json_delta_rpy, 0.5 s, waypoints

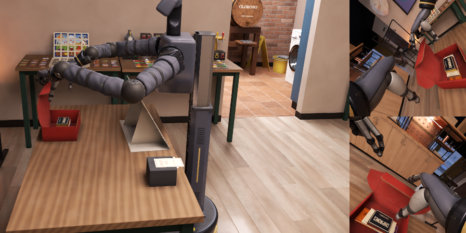R 612 49 263, 33 15 -93, 92 16 36, 96, tips 15 -12 123, 24 104 125, 6 107 125, -10 40 66, -21 39 59. L 620 246 284, 38 -27 -89, -41 81 -42, 96, tips 15 11 123, 24 -105 124, 7 -105 126, -10 -40 66, -22 -39 60. Base. Camera 197 1906 790, -9 -93 -35, -100 7 5

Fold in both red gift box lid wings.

{"right": {"position": {"x": 40.7, "y": -20.3, "z": 57.1}, "rotation": {"roll": -7.6, "pitch": 12.8, "yaw": 24.2}, "thumb": {"thumb_x": -0.1, "thumb_y": -0.2, "thumb_z": 0.4}, "index": {"index_x": 0.0, "index_y": 1.3, "index_z": -0.2}, "middle": {"middle_x": 0.0, "middle_y": -0.8, "middle_z": 0.2}, "little": {"little_x": 0.1, "little_y": 0.0, "little_z": -0.6}}, "left": {"position": {"x": 29.7, "y": -33.5, "z": 1.2}, "rotation": {"roll": 1.7, "pitch": -2.8, "yaw": -9.9}, "thumb": {"thumb_x": 0.0, "thumb_y": 0.2, "thumb_z": 0.1}, "index": {"index_x": -0.1, "index_y": 0.5, "index_z": 0.4}, "middle": {"middle_x": -0.1, "middle_y": -0.2, "middle_z": 0.0}, "ring": {"ring_x": 0.0, "ring_y": -0.1, "ring_z": -0.4}, "little": {"little_x": 0.2, "little_y": 0.0, "little_z": 0.0}}}
